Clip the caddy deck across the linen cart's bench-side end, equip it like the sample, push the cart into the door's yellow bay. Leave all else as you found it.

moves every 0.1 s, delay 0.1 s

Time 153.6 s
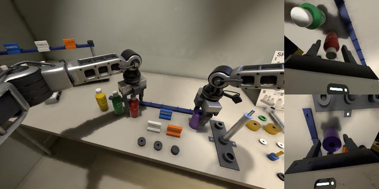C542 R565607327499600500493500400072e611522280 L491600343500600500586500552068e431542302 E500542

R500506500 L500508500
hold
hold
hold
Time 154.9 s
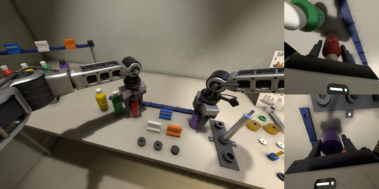C542 R565610327500600500493500400063e610523281 L491605343500600500586500552059e431544302 E500542

R500500500500500500497 L500500500500500500497
hold
R500500500500500500497 L500500500500500500497
hold
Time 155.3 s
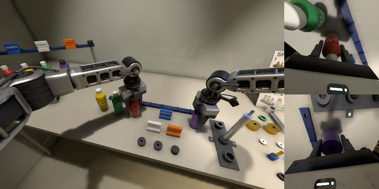C542 R565610327500600500493500400057e610523281 L491605343500600500586500552053e431544302 E500542

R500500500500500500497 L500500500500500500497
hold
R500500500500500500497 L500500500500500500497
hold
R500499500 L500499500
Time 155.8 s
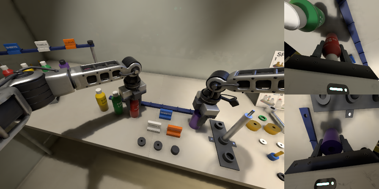C542 R565610327500600500493500400051e610523281 L491605343500600500586500552047e431544302 E500542

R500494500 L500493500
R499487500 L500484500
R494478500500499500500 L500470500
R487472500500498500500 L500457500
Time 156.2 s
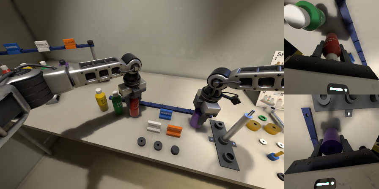C543 R565606327500600500493500400051e611522280 L491600343500600500586500552047e431543302 E500542

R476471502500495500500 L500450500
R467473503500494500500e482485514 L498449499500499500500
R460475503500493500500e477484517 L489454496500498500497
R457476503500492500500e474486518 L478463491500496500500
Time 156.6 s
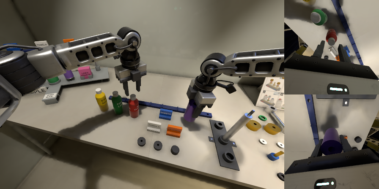C543 R553594328500600500501500400051e607516283 L490579342500600500585500552045e430533303 E500542

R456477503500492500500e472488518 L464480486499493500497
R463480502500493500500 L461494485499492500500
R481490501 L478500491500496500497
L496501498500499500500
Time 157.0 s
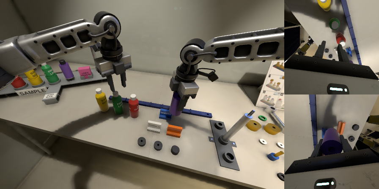C542 R536585329500600500512500401051e596511290 L476571337500600500580500560036e418529299 E500542

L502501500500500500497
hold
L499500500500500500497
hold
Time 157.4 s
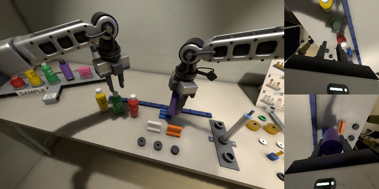C542 R536585329500600500511500401051e595511291 L476571337500600500580499560030e416529298 E500542

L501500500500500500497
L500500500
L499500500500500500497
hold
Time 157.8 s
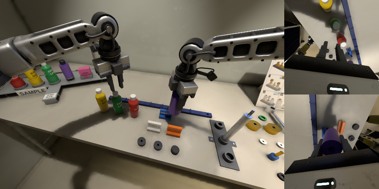C542 R536585329500600500511500401051e595511291 L476571337500600500580499560024e416529298 E500542

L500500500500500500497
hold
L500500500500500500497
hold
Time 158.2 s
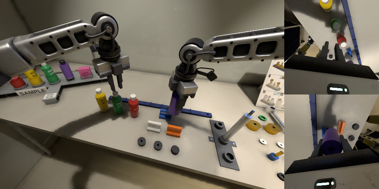C542 R536585329500600500511500401051e595511291 L475571337500600500580499560018e415529298 E500542

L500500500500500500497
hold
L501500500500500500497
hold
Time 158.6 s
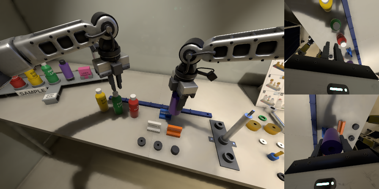C542 R536585329500600500511500401051e595511291 L475571337500600500580499560012e415529298 E500542

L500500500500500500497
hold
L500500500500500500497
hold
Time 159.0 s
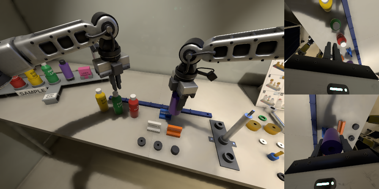C542 R536585329500600500511500401051e595511291 L476571337500600500580499560000e416529298 E500542

R500499500500500500496 L500500500500500500540
R504499500 L503502501500501500540
R509500499 L507504502500501500540
R520500498 L514509505500503500539
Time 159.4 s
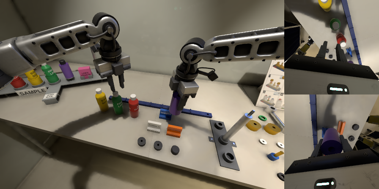C542 R538585329500600500511500401051e595511290 L477572337500600500580499560040e416529299 E500542

R530499498 L521514509500504500500
R535499498 L526517510500505501500
R535500498 L526517510500505500500
R527500498 L520513508500504500500
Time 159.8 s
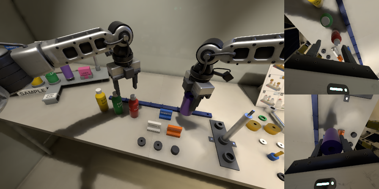C542 R550585328499600500511500401051e603512285 L486578341500600500584500554068e424531302 E500542

R517500498 L512508505
R508499499 L506504502501501500500
R503499500
hold
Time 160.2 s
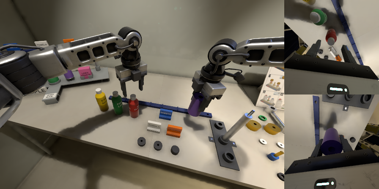C542 R557585327500600500511500401051e609514280 L491581343500600500586500552068e431533303 E500542

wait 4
L500499500
hold
hold
hold
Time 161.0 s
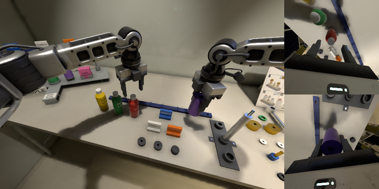C542 R557585328500600500511500401051e609514280 L491581343500600501586500552068e431533303 E500542

L499504500
L499510499499501500500
L499519499
L500527500
L500533500
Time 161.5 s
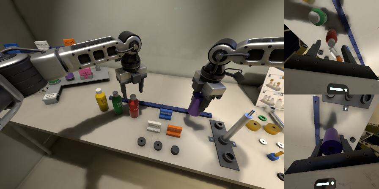C542 R557585328500600500511500401051e609514280 L491585343500600500586500551068e431535303 E500542

L500534499
L500529500
L500523500
L500517500
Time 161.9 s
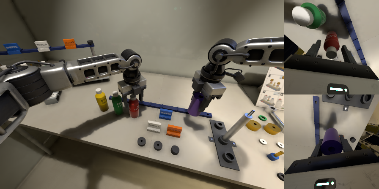C542 R557585328500600500511500401051e609514280 L491598342500600499586501551068e431542302 E500542

L500511500
L500505500
hold
hold
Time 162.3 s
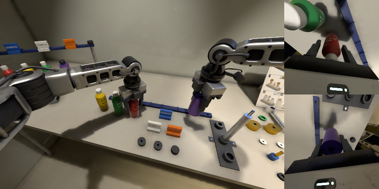C542 R557585328500600500511500401051e609514280 L491605343500600500586500551068e431544302 E500542

L500500500500500500496
hold
L500500500500500500496
L500500500500500500496
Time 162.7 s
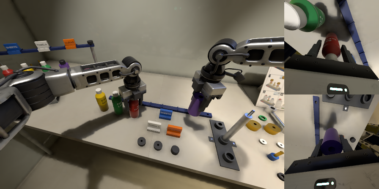C542 R557585328500600500511500401051e609514280 L491605343500600500586500551062e431544302 E500542

L500500500500500500496
L500500500500500500496
L500500499500500500496
L500500499500500500496
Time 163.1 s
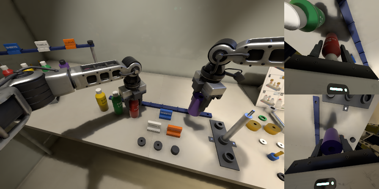C542 R557585328500600500511500401051e609514280 L491605343500600500586500551054e431544302 E500542

L499500500500500500496
L500500500500500500496
L500500500500500500496
L500500500500500500496
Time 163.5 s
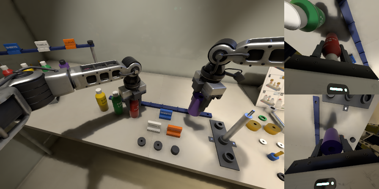C542 R557585328500600500511500401051e609514280 L491605342500600500586500551047e431544302 E500542

hold
L500500500500500500496
R499500500 L500499500
R495498500500499500500 L500493500
R490496501 L500485500500500500506
R484493501500498500500e489493508 L500470500
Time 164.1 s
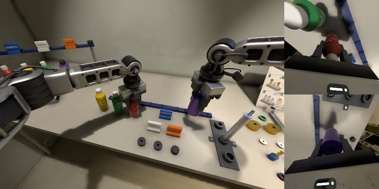C543 R556585328500600500512500401051e608513280 L490603342500600500586500551046e431544302 E500542

R478492501500497500500e486491510 L500457500
R473489501500496500500 L500449501
R469488502500496500500 L498447500500499500500
R465487502500496500500 L490453496500498500500
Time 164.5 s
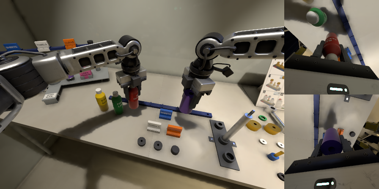C542 R545581328500600500517500401051e602510285 L490584343500600500586500551046e430536303 E500542

R463486502500495500500 L478463491500496500500
R462486502500495500500 L463479486500493500500
R462486503501495500500 L453493482500491500500
R462486503501495501500e470490511 L449499480499490500500
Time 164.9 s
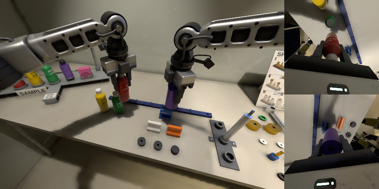C542 R531576329500600500523500403051e591507292 L481571339500600500583500556046e421528301 E500542

R463486502500495501500 L449500480499490500500
R463486502500495500500 L449500480500490500500
R463487502500495500500 L449500480499490500500
R462486502500495500500 L449500480499490500500
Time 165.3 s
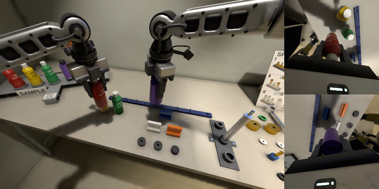C543 R512569330500600500532500405051e577504296 L456571329500600500572500570046e400530290 E500542

R463486502500496500500 L449500480500490500500
R465487502500496500500 L449500480500490500500
R468488502501496500500 L449500480499490500500
R471489502501496500500 L453499481499491501500
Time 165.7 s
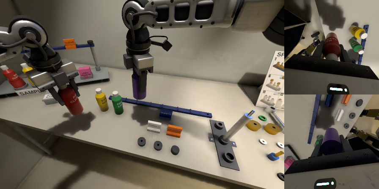C542 R497563331500600500538500407051e562503299 L433571320501600500560500580046e384531273 E500542

R476490501500497500500 L458499483500492501500
R482493501500497501500 L470499488500494500500
R488496501 L482499493500496500500
R495498501 L492499497
